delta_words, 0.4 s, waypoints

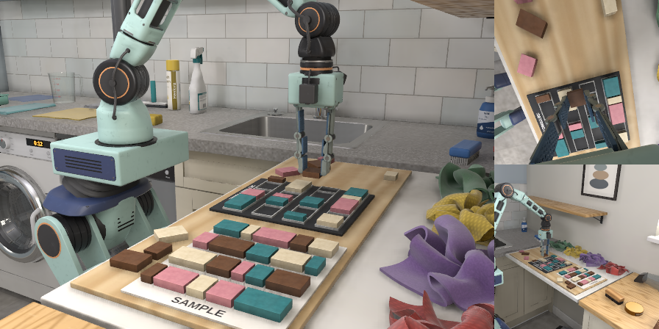R 136 252 936, 1 100 0, 89 -1 -47, 35. Base. Camera 325, 0 26 96, 100 0 0

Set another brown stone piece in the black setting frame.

R left 52 down 13 near 40 tipleft 1 close 6 B500500500
